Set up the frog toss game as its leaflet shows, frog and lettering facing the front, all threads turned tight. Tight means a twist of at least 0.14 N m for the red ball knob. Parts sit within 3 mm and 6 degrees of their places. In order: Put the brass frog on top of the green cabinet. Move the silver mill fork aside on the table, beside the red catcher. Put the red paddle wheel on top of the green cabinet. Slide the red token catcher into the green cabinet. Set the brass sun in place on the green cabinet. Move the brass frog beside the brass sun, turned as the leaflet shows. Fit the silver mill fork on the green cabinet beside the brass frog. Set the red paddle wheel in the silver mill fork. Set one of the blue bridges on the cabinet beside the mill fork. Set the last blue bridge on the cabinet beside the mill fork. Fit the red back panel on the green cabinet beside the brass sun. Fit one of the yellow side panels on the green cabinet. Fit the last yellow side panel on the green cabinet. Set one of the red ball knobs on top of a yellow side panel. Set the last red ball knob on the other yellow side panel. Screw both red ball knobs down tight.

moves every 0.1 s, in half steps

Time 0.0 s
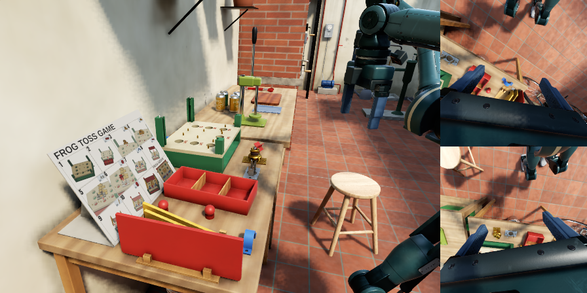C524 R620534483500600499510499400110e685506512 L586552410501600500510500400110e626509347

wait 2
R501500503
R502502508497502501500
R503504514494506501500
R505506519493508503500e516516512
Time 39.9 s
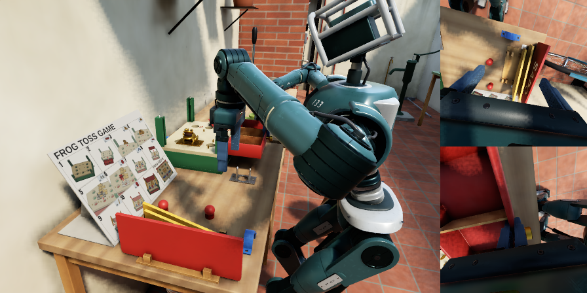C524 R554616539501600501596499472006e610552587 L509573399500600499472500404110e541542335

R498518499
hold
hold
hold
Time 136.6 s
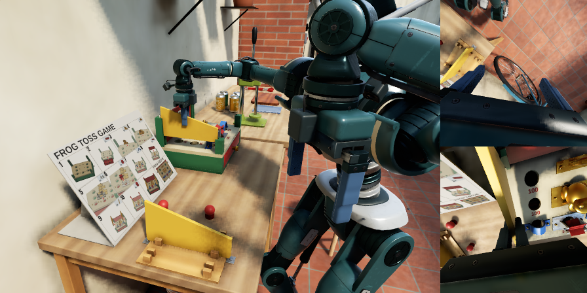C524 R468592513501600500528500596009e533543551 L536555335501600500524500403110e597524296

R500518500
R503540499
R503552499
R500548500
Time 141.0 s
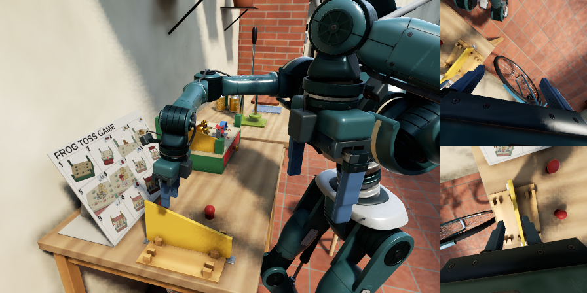C524 R470603397487599505529499596036e493543468 L536555335501600500524500403110e597524296

R537526497496498483500
R540532496495500481500
R531526496494500482500
R518516497
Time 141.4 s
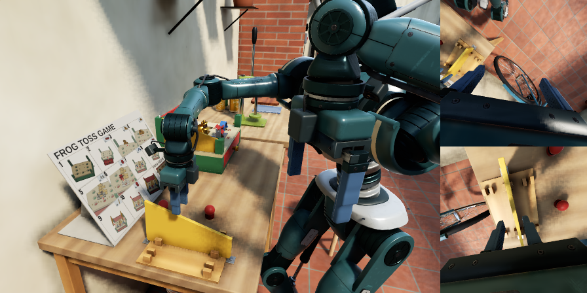C524 R477608396498600502528499596036e493548469 L536555335501600500524500403110e597524296

hold
hold
hold
R500524500
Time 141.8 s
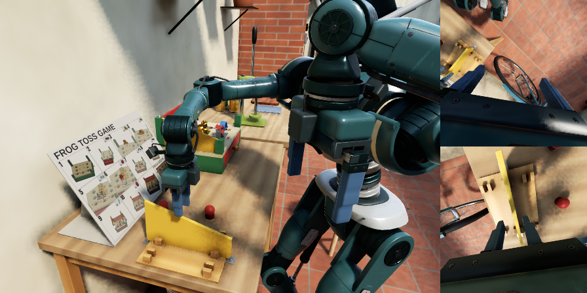C524 R478609396500600500528499596036e493549469 L536555335501600500524500403110e597524296

R498546499500502500500
R498560499
R498560499
R500550500498500499500
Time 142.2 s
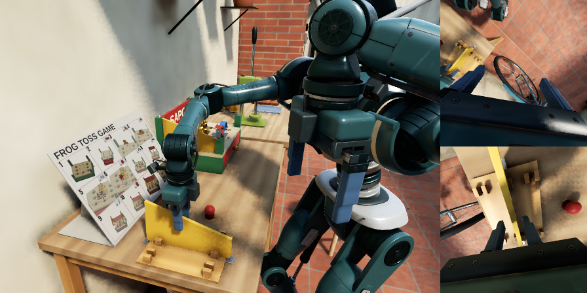C524 R478622396501600501529499596036e493554468 L536555335501600500524500403110e597524296

R501534498
R498516499
hold
hold
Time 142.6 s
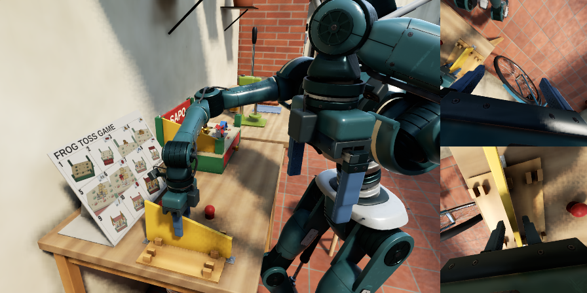C524 R478625396501600500529500596036e494557468 L536555335501600500524500403110e597524296

R502500501500500500464
hold
R500500500
hold
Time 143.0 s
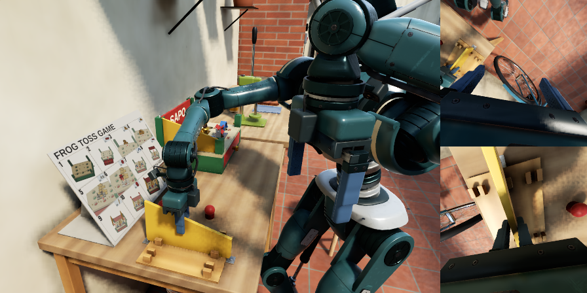C524 R478625396501600500529500596012e494557468 L536555335501600500524500403110e597524296

hold
hold
hold
hold
R499480502
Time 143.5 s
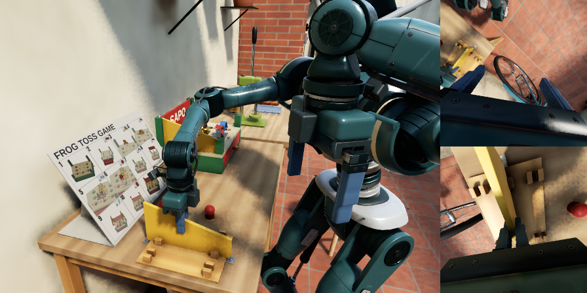C524 R478625395501600499528500596009e494557468 L536555335501600500524500403110e597524296

R500458504
R501434524e490458524
R503426549
R505430580
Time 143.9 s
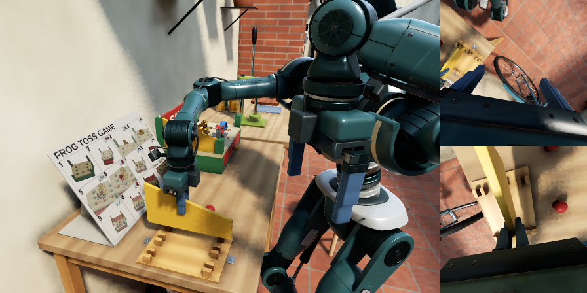C524 R478611402501600500529500596009e492550474 L536555335501600500524500403110e597524296

R507444607
R507454622
R509456623
R509456623
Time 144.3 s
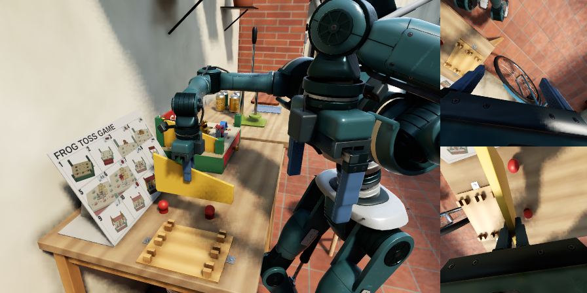C524 R480602427501600499529501596009e493544498 L536555335501600500524500403110e597524296

R510454621
R509454623
R509456623502498501500
R507456622
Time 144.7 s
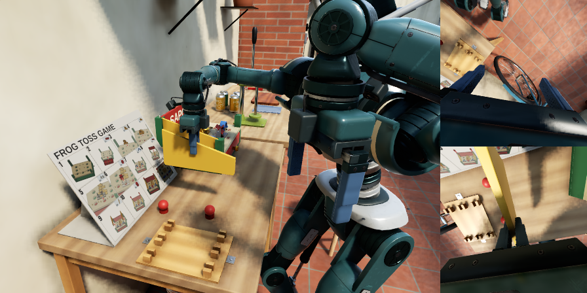C524 R482592452500600499528500596009e502541521 L536555335501600500524500403110e597524296

R507454622
R507454622e578484590
R509456623
R507456622
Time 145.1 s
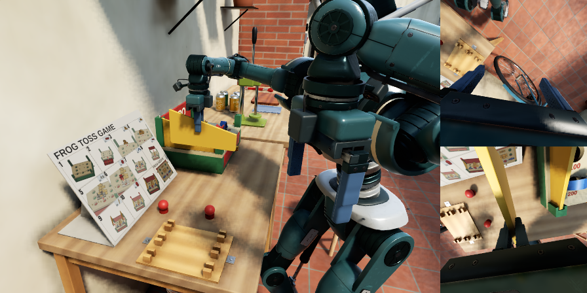C524 R484583477501600499528501596009e518539541 L536555335501600500524500403110e597524296

R507454622
R507456622503500499500
R506458624
R507466626
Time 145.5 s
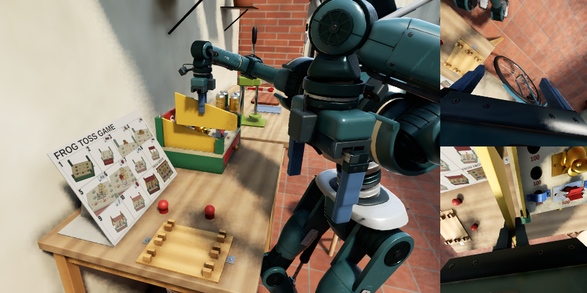C524 R486574503501600500528500596009e535540552 L536555335501600500524500403110e597524296

R506476628
R507484629
R507488629
R506490631
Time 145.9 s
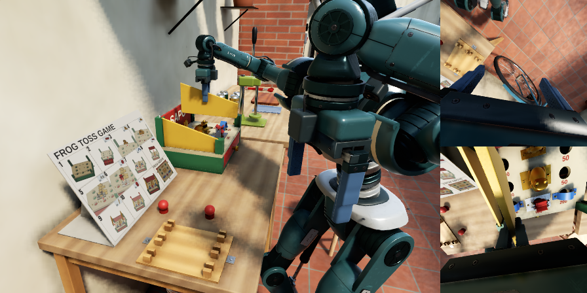C524 R488571530501600499528500596009e550543557 L536555335501600500524500403110e597524296

R506490631
R505490630
R506490631
R506492631
